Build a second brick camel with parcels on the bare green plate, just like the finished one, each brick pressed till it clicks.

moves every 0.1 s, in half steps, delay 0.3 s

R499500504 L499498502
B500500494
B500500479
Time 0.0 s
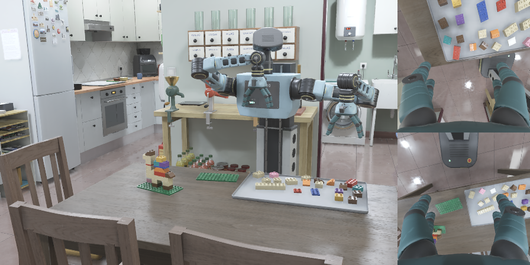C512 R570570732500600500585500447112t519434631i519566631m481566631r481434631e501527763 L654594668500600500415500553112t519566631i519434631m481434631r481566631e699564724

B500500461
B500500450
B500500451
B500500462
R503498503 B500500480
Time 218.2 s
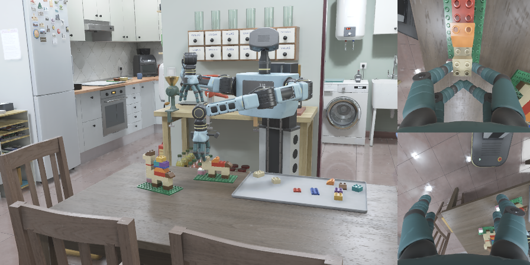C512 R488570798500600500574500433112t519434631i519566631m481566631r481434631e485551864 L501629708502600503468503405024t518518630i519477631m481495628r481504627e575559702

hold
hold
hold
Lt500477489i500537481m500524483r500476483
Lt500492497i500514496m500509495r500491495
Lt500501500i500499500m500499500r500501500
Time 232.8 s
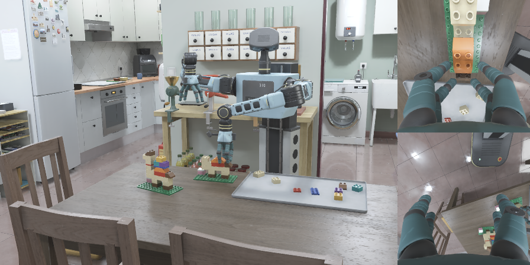C512 R488570797500600500574500433112t519434631i519566631m481566631r481434631e485551865 L528629700498600498533503594064t518542636i519462636m481468636r481532636e601555682

Lt500502499i500498498m500496498r500505498
L507496498500498500500t500489499i500511499m500510499r500490499
L512490493500494500500t500489500
L530486484500486500500t500489500i500511500m500511500r500489500
L550486471500478500500t500489500i500511500m500511500r500489500
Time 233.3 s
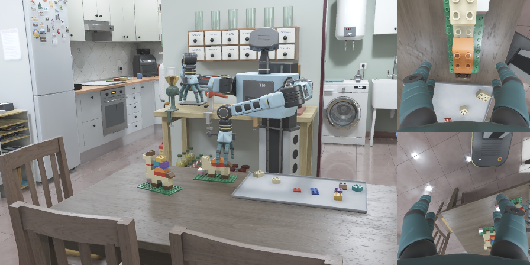C512 R488570797500600500574500433112t519434631i519566631m481566631r481434631e485551865 L528629700499600498533503594110t519563631i519437631m481437631r481563631e601555682

L579490452500468500500t500489498i500512498m500512498r500489498
L605496435502460499500t500489494i500511495m500511495r500489495
L625504422502456499500t500487486i500512488m500512488r500488488
L635510419502454499500t500484483i500516483m500516483r500483483
L637516418501454498500t500487486i500514485m500514485r500486485
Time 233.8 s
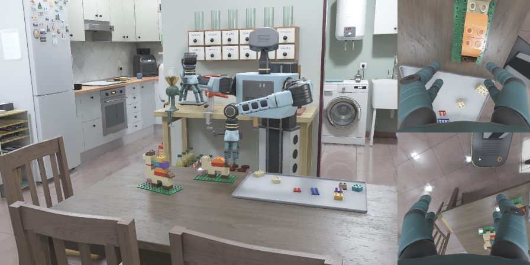C512 R488570797500600500574500433112t519434631i519566631m481566631r481434631e485551865 L540626692499600497516503599072t519544629i519455630m481455630r481545630e614553678

L637518418501456498500t500491490i500511488m500511488r500489488e624502512
L635522417501458498500t500492494i500509492m500509492r500492492
L635526417502458499500t500491497i500508495m500508495r500492495
L635530417501456498500t500497499i500508498m500508498r500492498
L635536419501454498500t500496500i500505499m500504499r500497499
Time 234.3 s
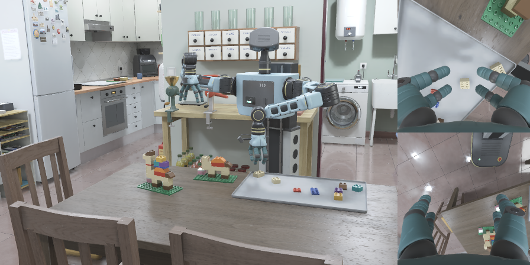C512 R488570797500600500574500433112t519434631i519566631m481566631r481434631e485551865 L566629676499600498486501599038t519526611i519473612m481472612r481527613e637554677

L622538426501456498500t500498499i500503498m500503498r500497498
L606540438501460498500t500493496i500508494m500509494r500491494
L579540452501468498500t500497499i500505498m500505498r500495498
L551542469501476498500t500495497i500509496m500509496r500491496
L525536485498486499500t500502502i500497503m500497503r500503503
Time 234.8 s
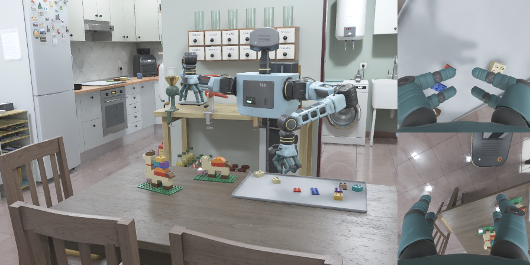C512 R488570797500600500574500433112t519434631i519566631m481566631r481434631e485551865 L593636658500600500455500589022t519519609i519481608m481480608r481520608e659556684

L512528495
L504516499498498499500
Li500497502m500497502
hold
hold
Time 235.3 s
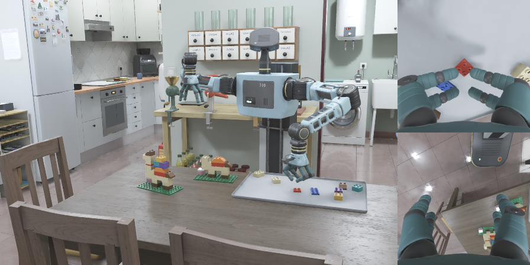C512 R488570797500600500574500433112t519434631i519566631m481566631r481434631e485551865 L601644653500600500443500582017t519517608i519484608m481484608r481516608e663558686

L499502502
L499514504
L499528504
L499538504
L499542502499500502500
L500536500
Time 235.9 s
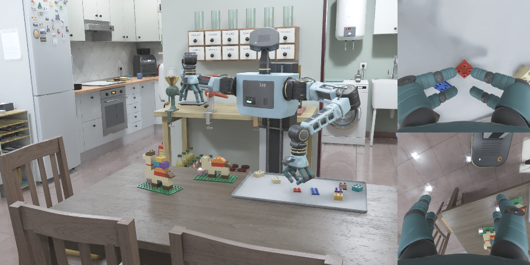C512 R488570797500600500574500433112t519434631i519566631m481566631r481434631e485551865 L601646653501600500443500582019t519518609i519482609m481482609r481518609e663559686

L499528502
L501518502
L501512502e493496496
hold
hold
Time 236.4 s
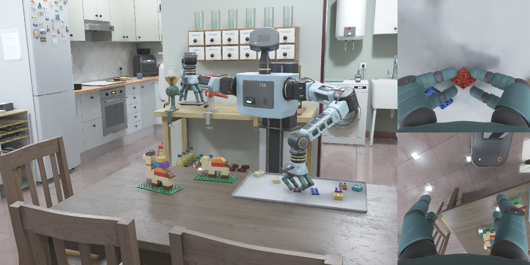C512 R488570797500600500574500433112t519434631i519566631m481566631r481434631e485551865 L601654653500600500443500582019t519518609i519482609m481482609r481518609e660561684

hold
hold
Lt500496501i500505501m500505501r500496501
Li500505500
Lt500495500r500496500
L502502501t500495500i500505500m500505500r500495500
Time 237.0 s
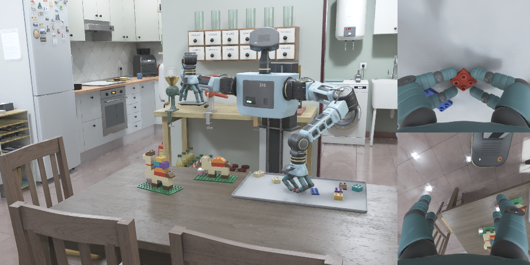C512 R488570797500600500574500433112t519434631i519566631m481566631r481434631e485551865 L601655653500600500443500582018t519517609i519483609m481483609r481517609e659560684

Lt500495500i500505500m500505500r500495500
Lt500500501i500501500m500500501r500499500
L502500501t500498498i500503497m500503497r500497497
L502496501
L502488501r500497498
L497474503
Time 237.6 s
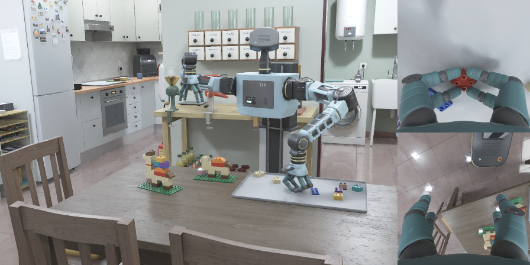C512 R488570797500600500574500433112t519434631i519566631m481566631r481434631e485551865 L601655653500600500443500582007t519512610i519488609m481488609r481512609e659560684

L487464509
L467456521500502500500i500504498m500505497r500496498
L442450535500504500500t500497498i500505497r500495497
L414444550500506500500
L392442562500506500500t500496497i500506496m500506496r500494496
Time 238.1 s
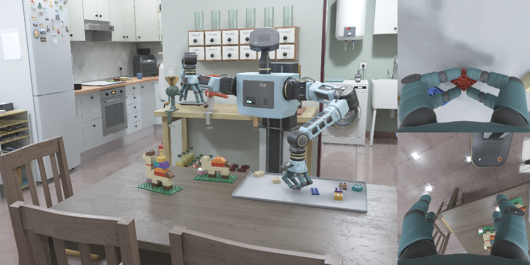C512 R488570797500600500574500433112t519434631i519566631m481566631r481434631e485551865 L599649654500600500443500582007t519511608i519488608m481488608r481512608e660559684

L380442569500506500500
L372446573502506501500i500507495m500508495r500493495e405484468
L372450575502506501500t500495496e396480471
L370452574502506501500i500508494m500509494r500492494
L371454576500506500500
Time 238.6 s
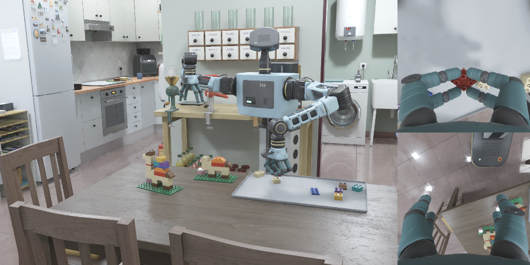C512 R488570797500600500574500433112t519434631i519566631m481566631r481434631e485551865 L579639665500600499446501584006t519511608i519489608m481488608r481512608e652557681

L369456576t500494496i500509494m500510493r500491494
L369458576499506502500t500494495i500510493m500510492r500490493
L369462576501506502500
L369464576501506502500t500493495i500511492m500512491r500489492e369490528
L369468576501506502500
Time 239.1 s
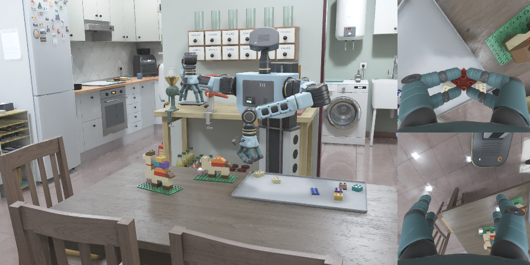C512 R488570797500600500574500433112t519434631i519566631m481566631r481434631e485550865 L551629681501600500449501586006t519511608i519489608m481489608r481512608e627554677

L367472575499506502500t500492494i500512491m500513490r500488491
L369478576499506502500
L383490570499506502500i500513490m500514489r500487490
L402502556499506502500t500491493m500514488r500487489
L435518537i500514489m500515488r500486489
